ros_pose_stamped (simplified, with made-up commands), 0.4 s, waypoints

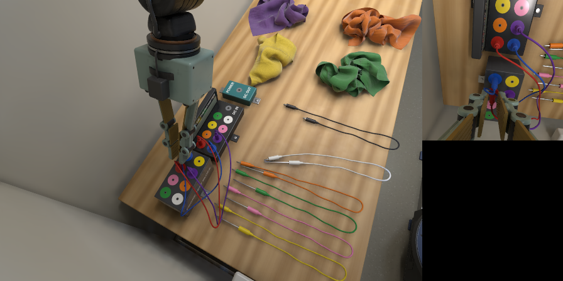R 1071 310 136, -1 41 -91, -100 -1 1, 17. Base. Camera 825 453 615, 34 -36 -87, -87 -47 -14
pose: {position: {x: 1.0710, y: 0.3101, z: 0.1356}, orientation: {x: -0.693, y: 0.690, z: 0.152, w: 0.146}}
gripper: {position: 0.0170}
base: {forward: 0.0000, left: 0.0000, turn_left: 0.000}

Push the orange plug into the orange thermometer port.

pose: {position: {x: 1.0354, y: 0.2898, z: 0.1890}, orientation: {x: -0.692, y: 0.690, z: 0.151, w: 0.147}}
